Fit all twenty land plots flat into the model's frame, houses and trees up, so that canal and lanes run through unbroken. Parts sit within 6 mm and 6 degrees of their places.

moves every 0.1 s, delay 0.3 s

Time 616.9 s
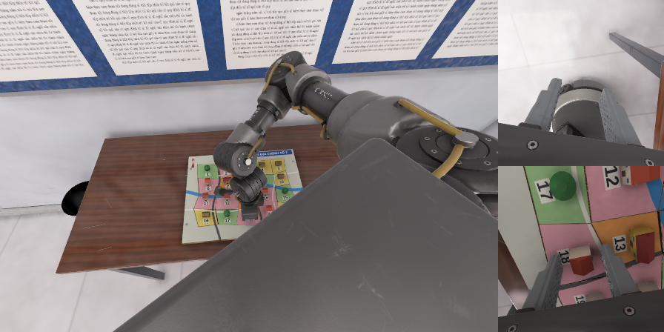C557 R501668315500600500492500600044e527576365 L348650230500600500530500595045e353552177 E463557

R524464530
R532477541
R538490548
R539498551
R539500550
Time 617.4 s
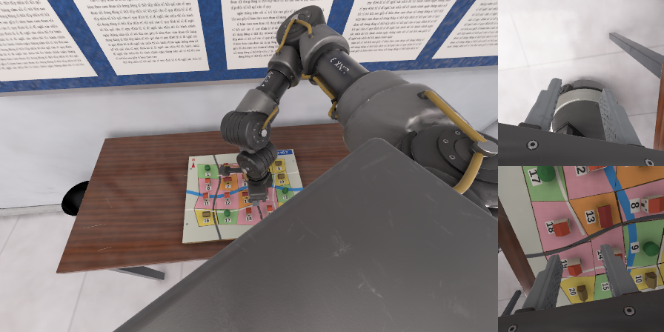C557 R509650326500600500492500600044e540555371 L348650230501600500530500595045e353552177 E463557

R538499550
R538499550
R538500550
R539501550
R538500549
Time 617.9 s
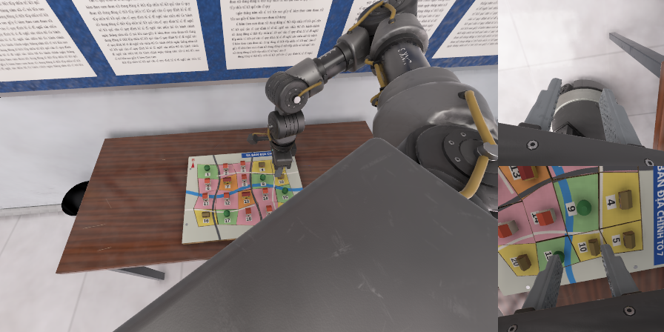C557 R528650350500600500492500600044e580552367 L348650230501600500530500595045e353552177 E463557

R535500547
R530499541
R524500531
R515500519e506496497
R507500509
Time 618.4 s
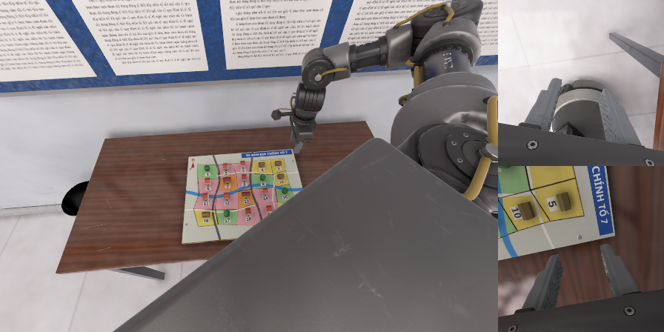C557 R546650374500600500492500600044e597551359 L348650230500600500530500595045e353552177 E463557

hold
hold
hold
hold
hold
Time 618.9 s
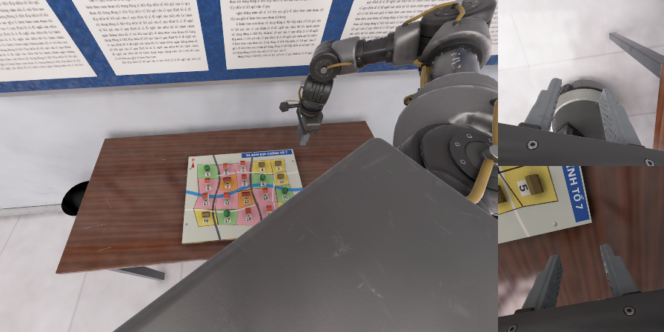C557 R551650379500600500492500600044e599550358 L348650230501600500530500595045e353552177 E463557

hold
hold
hold
hold
hold
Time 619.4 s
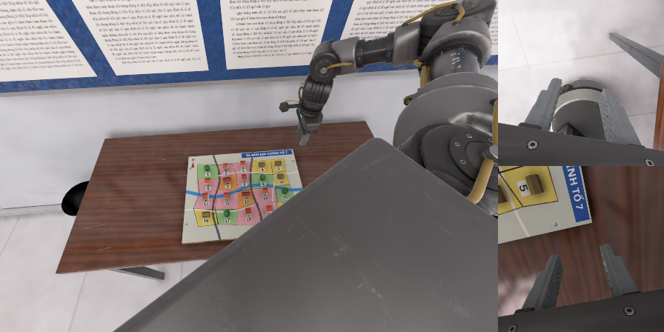C557 R550650379500600500492500600044e599550358 L348650230500600500530500595045e353552177 E463557

hold
hold
hold
hold
hold
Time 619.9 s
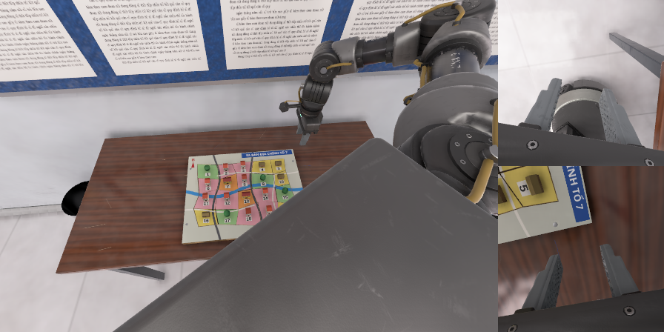C557 R550650379500600500492500600044e599550358 L348650230500600500530500595045e353552177 E463557

done
